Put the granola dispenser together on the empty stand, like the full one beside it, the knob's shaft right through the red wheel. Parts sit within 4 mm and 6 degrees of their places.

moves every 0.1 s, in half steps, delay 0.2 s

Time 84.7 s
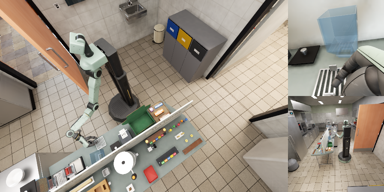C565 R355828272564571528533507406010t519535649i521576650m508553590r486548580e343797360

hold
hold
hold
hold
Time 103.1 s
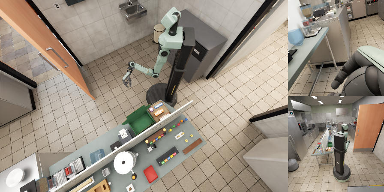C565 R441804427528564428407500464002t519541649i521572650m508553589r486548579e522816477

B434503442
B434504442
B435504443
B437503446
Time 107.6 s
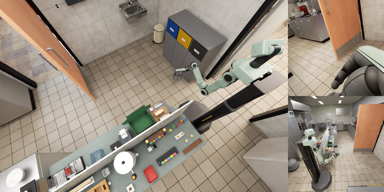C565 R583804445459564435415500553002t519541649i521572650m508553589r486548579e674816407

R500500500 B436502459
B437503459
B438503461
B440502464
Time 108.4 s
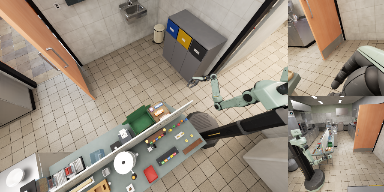C565 R623804417444564447431500572002t519541649i521572650m508553589r486548579e702816359

B458501475
B463501478
R498502500 B468501480
B474501484
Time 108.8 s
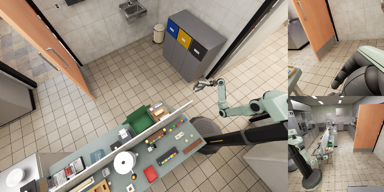C565 R636804405440564452438500578002t519541649i521572650m508553589r486548579e709816339

B480501490
B487501493
B493500496
B497500497
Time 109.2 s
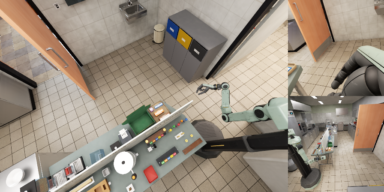C565 R643804396437564456442500581002t519541649i521572650m508553589r486548579e712816327

B496500494
B491501489
R500498498 B485501485
B480501484
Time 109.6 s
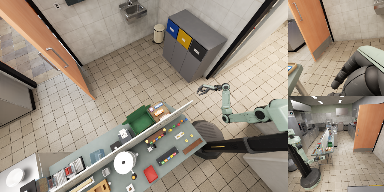C565 R644805395437564456443500582002t519541649i521572650m508553589r486548579e713816325

B475501482
B471501477
B466501473
B462501469
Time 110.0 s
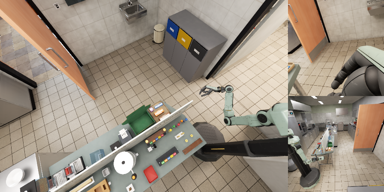C565 R651804391434564460448500585002t519541649i521572650m508553589r486548579e716816317

R502498498 B457501465
B453502461
B450502457
B447502455
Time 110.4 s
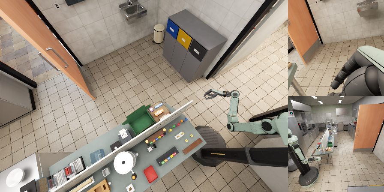C565 R662804381431564467456500590002t519541649i521572650m508553589r486548579e719816300

B444502453
B442503449
B440503446
R500500500 B437503446
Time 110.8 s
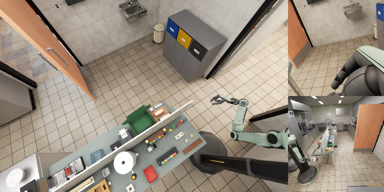C565 R676804364427564477470500595002t519541649i521572650m508553589r486548579e721816277

B436503445
B435503443
B435504442
B434504442
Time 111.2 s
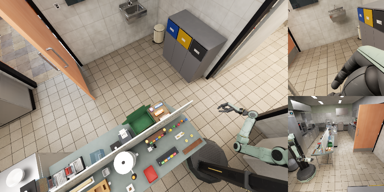C565 R690804343424564490486500599002t519541649i521572650m508553589r486548579e719816249

B435504443
B436504444
B437503445
B438503448
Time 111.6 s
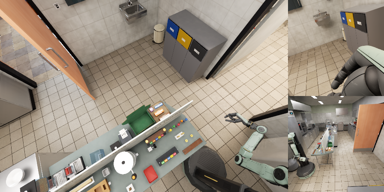C565 R700804318423564504505500600002t519541649i521572650m508553589r486548579e712816220

B440503448
B443503450
B445503453
B448503455
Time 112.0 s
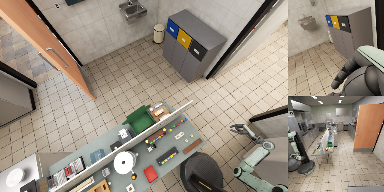C565 R706804293425564517522500598002t519541649i521572650m508553589r486548579e700816195

B451502459
B455502464
B459502466
B463501469
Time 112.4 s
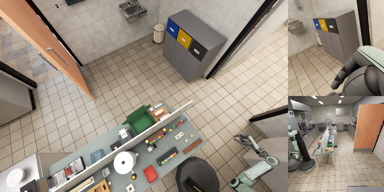C565 R707804271428564528536500593002t519541649i521572650m508553589r486548579e687816175

B468501475
B473501478
R500502502 B477501482
R500502502 B482500487
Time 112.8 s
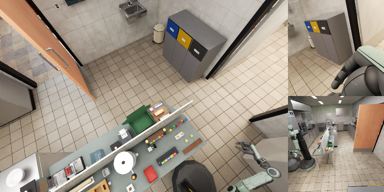C565 R705804255432564535545500589002t519541649i521572650m508553589r486548579e676816162

B487500492
R500500502 B493500494
hold
hold
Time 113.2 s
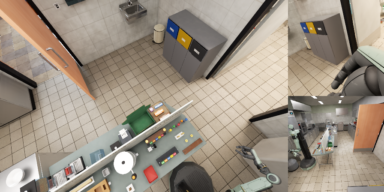C565 R703804248433564538549500587002t519541649i521572650m508553589r486548579e670816156

hold
hold
hold
hold
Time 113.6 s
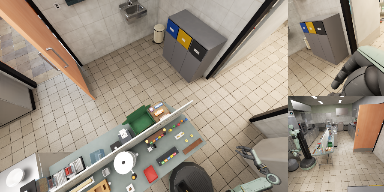C565 R703804248433564538549500587002t519541649i521572650m508553589r486548579e670816156

hold
hold
hold
R488498502500498500500t500498500i500502500
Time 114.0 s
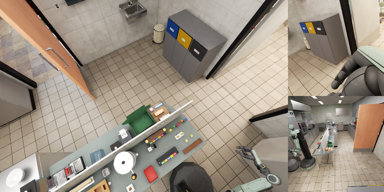C565 R704804248433564538550500587002t519541649i521572650m508553589r486548579e670816156

R474498507500494498500t500495500i499505500
R447498514500490496500t500491500i499508500
R421494521500486496500t500489500i498510500
R399492524500482494500t500488500i499511500
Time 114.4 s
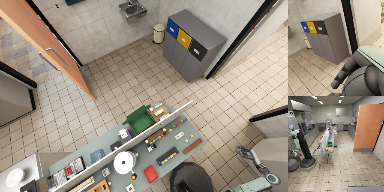C565 R701804249433564537548500588005t519539649i521573650m508553589r486548579e669816156

R389492528502478494500t500489500i499512500
R383492527502478494500t500489500i499512500
R381492527502478494500t500492500
R381492527502476494500
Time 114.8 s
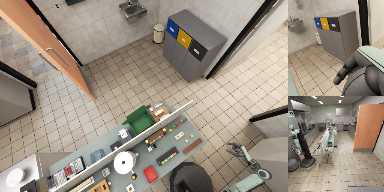C565 R680803253432567528535497593024t519526649i520586650m508553589r486548579e664817155

R381490527502478494500i500502500
R381490525504478494500
R381490525504478494500
R381492525504478494500
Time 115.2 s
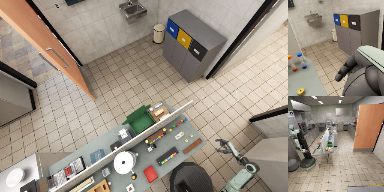C565 R654802259432571517519495598036t519518649i519594650m508553589r486548579e661817157

R381492525504480494500
R379492523504480494500
R379490523506480494500
R379490523506480494500
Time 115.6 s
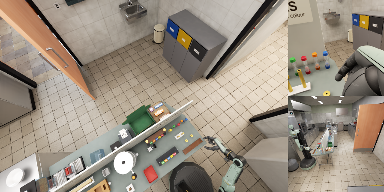C565 R631800263433574508504492600037t519518649i519595650m508553589r486548579e658816163

R379492521506482494500
R379494519506482494500
R377494515506482492500
R375496513508484492500
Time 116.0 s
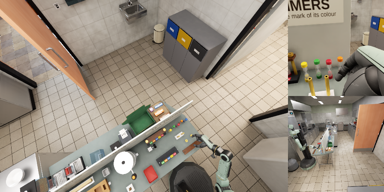C565 R601799268437578500486489598037t519518649i519595650m508553589r486548579e653814172

R376498509508486492500
R378504499510486490500
R380510491512486490500
R383518477512486490500
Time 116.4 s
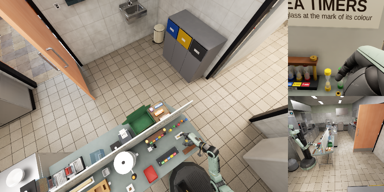C565 R574798270442582496473486595037t519518649i519595650m508553589r486548579e643810181

R387526464514486491500
R396536452516486491500
R406542444516488489500
R420540445514490491500
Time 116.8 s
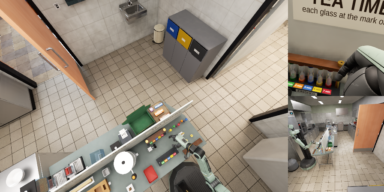C565 R549802265450586498461480590037t519518649i519595650m508553589r486548579e632808181

R436534451512490492500
R457524468508494496500
R477512483504496498500
R492504492
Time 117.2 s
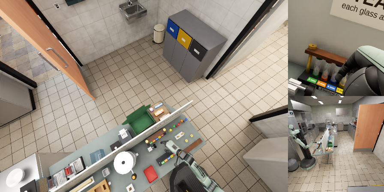C565 R531811254457590503452474584037t519518649i519595650m508553589r486548579e627809175

hold
hold
hold
R494506504
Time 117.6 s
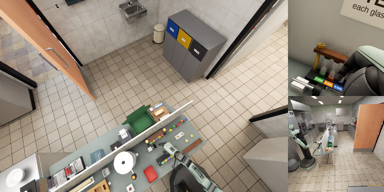C565 R528812251457590504450473582037t519518649i519595650m508553589r486548579e627809173

R486514507500502500500
R471524513
R459534518502504500500
R457538518
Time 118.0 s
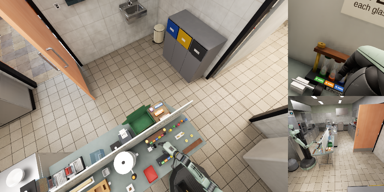C565 R526815253457590504451473583037t519518649i519595650m508553589r486548579e626809174

R463540515
R472538509
R480532505
R486528503
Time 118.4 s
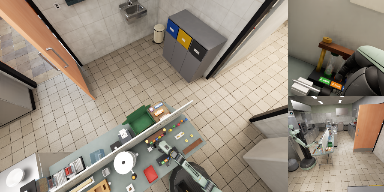C565 R517823256458591505452473583037t519518649i519595650m508553589r486548579e622807176

R490522502
R494516502500502500500
R496510500
R498504500
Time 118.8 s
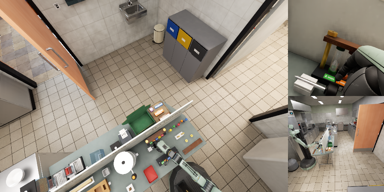C565 R514829257458590506452472583037t519518649i519595650m508553589r486548579e620806176

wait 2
Rt500504500i500496500
Rt500506500i500495500
Ri500495500
Rt500505500i500494500
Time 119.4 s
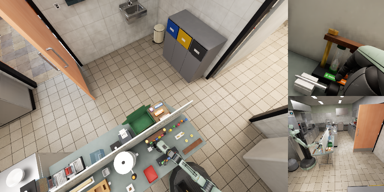C565 R514830257458590506453472584036t519519649i519594650m508553589r486548579e620806176

Rt500504500i500494500
Rt500504500i500494500
Rt500505500i500494500
Rt500505500i501494500
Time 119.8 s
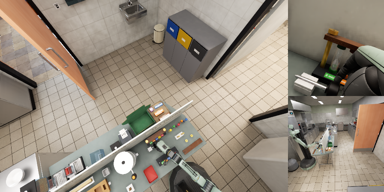C565 R514830257458590506453472584025t519526649i519586650m508553589r486548579e620806176

Rt501503499i501496499
Rt501507498i501492498m500500498r500501498
Rt501511497i501488497m500500496r500500496
Rt501512498
R500496500t501512498m500500496r500500497
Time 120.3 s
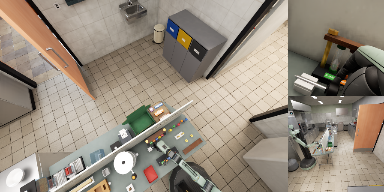C565 R514830257458590506453472584022t520527649i520584650m508553589r486548579e620806176

R500492500m500500496r500500497
R502482500i502488498m500500496r500500497
R504468498500500502500m500500496r500501497
R516454501m500500496r500501497
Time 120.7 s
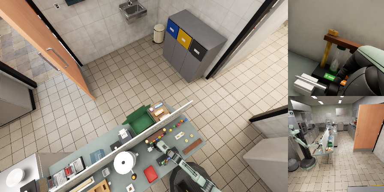C565 R514829257458590506453472584021t520528649i520583650m508553584r486549575e620806176

R536440503500500504500
R560434510500502504500m500500497r500501497
R579436519498502504500
R593440528494502502500m500501498r500501498
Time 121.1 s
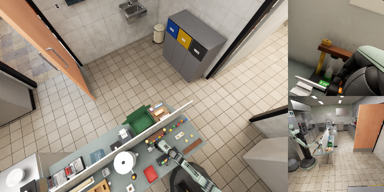C565 R518820257456590506453471584021t520528649i520583650m508553579r486549571e621806176

R601446532494502502500r500501498
R605452530494502500500
R607458526494504500500
R611464522494504500500
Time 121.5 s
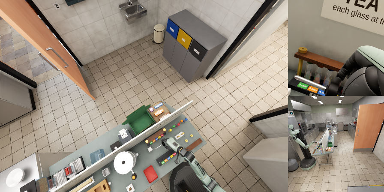C565 R537806263454589505456472585022t520528649i520583650m508554576r486551568e628808179

R613470516494504498500
R616476513494504498500
R618482509496504500500
R618488503496506500500
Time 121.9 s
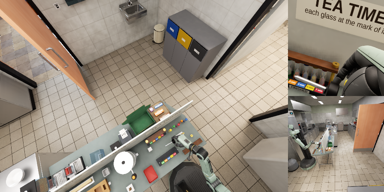C565 R561798267454589503458475587022t520528649i520583650m508554576r486551567e636809181

R618492499496506498500
R620498493496508498500
R619502489498508498500
R619506487498508498500
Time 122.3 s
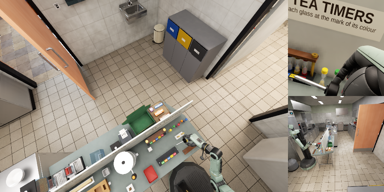C565 R586795268454589503462477590022t520528649i520583650m508554576r486551567e646811180

R619508485498510498500
R619508483500510498500
R617508483500510498500
R617510481498512496500
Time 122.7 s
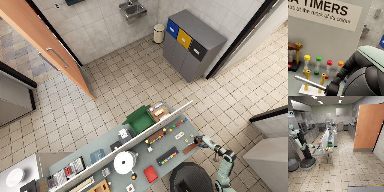C565 R612796265455589505468478592022t520528649i520583650m508554576r486551567e654813175

R619510481498512496500
R619510479500512498500
R617508479500512498500
R617508479500512496500
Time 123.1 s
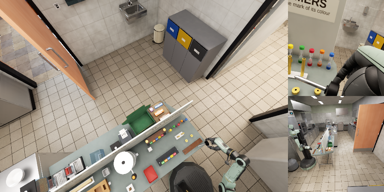C565 R638797261457590509476478595022t520528649i520583650m508554576r486551567e661815169

R617510479500512496500
R617510477500512498500
R617508477500514498500
R617508477500514496500
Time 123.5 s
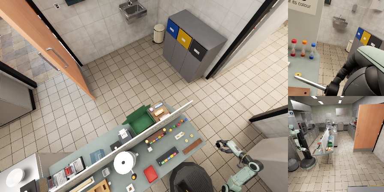C565 R663799257459590515484477596022t520528649i520583650m508554576r486551567e666815165

R617510475500512496500
R617508475500512498500
R617508475502514498500
R617508473502514496500
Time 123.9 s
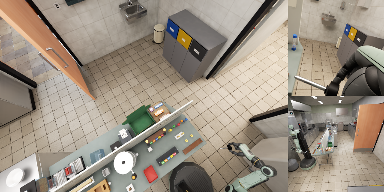C565 R689801252462590519493476597022t520528649i520583650m508554576r486551567e673814164

R617510473502514496500
R617508473502514498500
R613508472502514498500
R603506474502512498500
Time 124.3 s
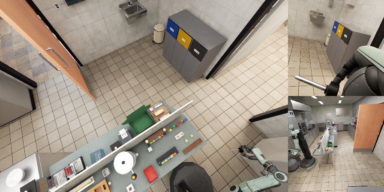C565 R714803246465590525502474597022t520528649i520583650m508554576r486551567e682812164

R589504478502510498500
R567504485500510498500
R540502492500506498500
R520502495
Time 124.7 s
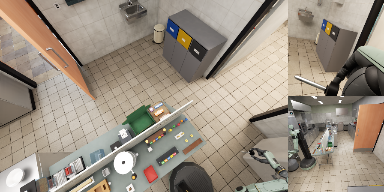C565 R737804241467590530510472596022t520528649i520583650m508554576r486551567e692809163

R508500498500502498500
hold
hold
hold
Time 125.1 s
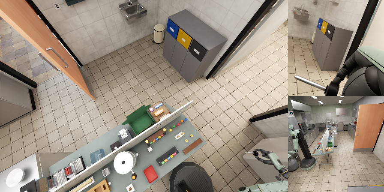C565 R743804240469590531513472595022t520528649i520583650m508554576r486551567e695808163

B502500502
B506500505
B511500510
B515500514
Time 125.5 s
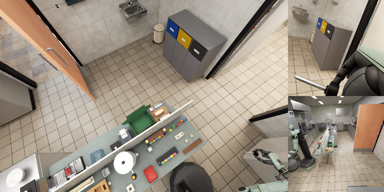C565 R742804240470590531513472595022t520528649i520583650m508554576r486551567e695808163

B519500518
B523500521
R498500502 B527501525
B531501529
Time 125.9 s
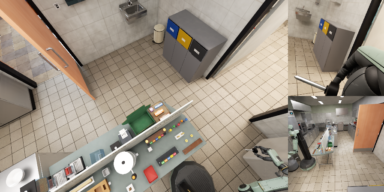C565 R744804247468590530509472596022t520528649i520583650m508554576r486551567e699808168

B535501532
B538501534
B542502538
B545502541
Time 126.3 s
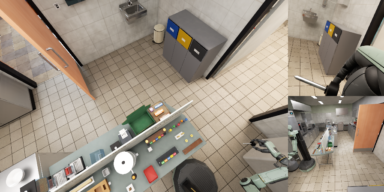C565 R745804263466590527501472596022t520528649i520583650m508554576r486551567e707808181

B548502543
B551502545
B554503549
Rt502512498i501489497r500501500 B556503551
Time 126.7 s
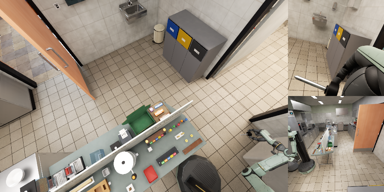C565 R744804286463590522489472595022t520528649i520583650m508554576r486551567e717808200

B558503552
B561503554
B562503556
B563504557
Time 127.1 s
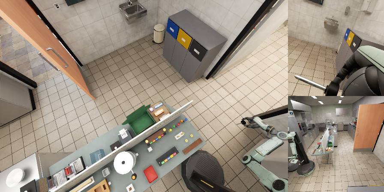C565 R740804315460590516474472592022t520527649i520583650m508554576r486552567e726808225

B565504559
B566504558
B566504558
R498500500 B566504560
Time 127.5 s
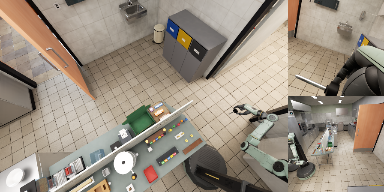C565 R729804346458590509458472586022t520528649i520583650m508554576r486552567e731808256

B567504560
B567504559
B566504559
B565504559
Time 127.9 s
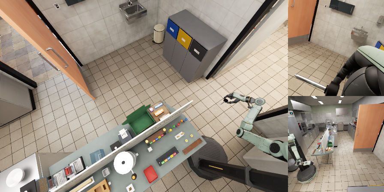C565 R712804376457590501443472577022t520528649i520583650m508554576r486552567e731808288

B564504558
B563504556
B561504554
R500498500 B559504552
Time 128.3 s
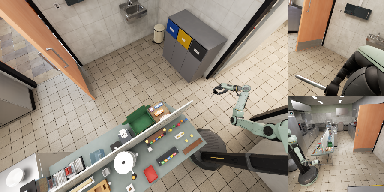C565 R690804403457590493430472565022t520528649i520583650m508554576r486552567e725808319

B557503550
B555503548
B553503547
B550503544
